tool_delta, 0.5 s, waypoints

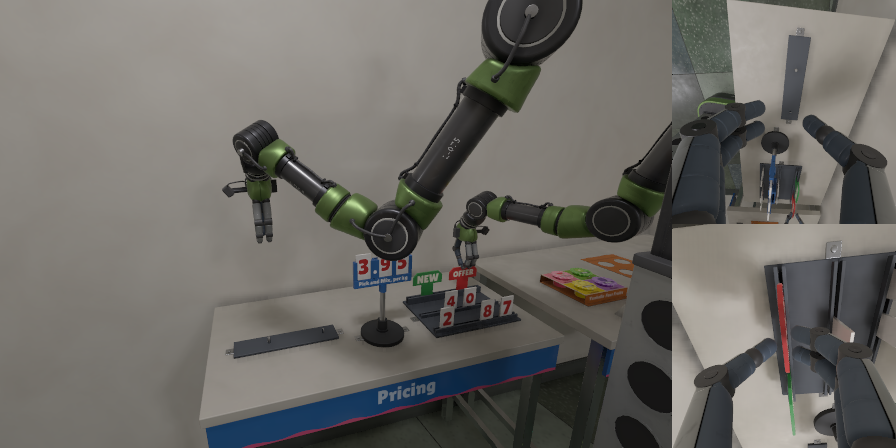R 435 467 1096, 0 100 0, 27 0 -96, 14, tips 0 -16 145, 12 15 147, -12 15 146. L -189 246 804, 0 100 0, -27 0 96, 38, tips 0 28 146, 12 -27 147, -12 -27 147. Base. Camera 1337, -1 27 96, 100 3 0

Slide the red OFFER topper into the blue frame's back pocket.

R500500517501500500501t500500500i500500500m500500500 L500500500500500500501t500500500i500499500m500500500 B500500500
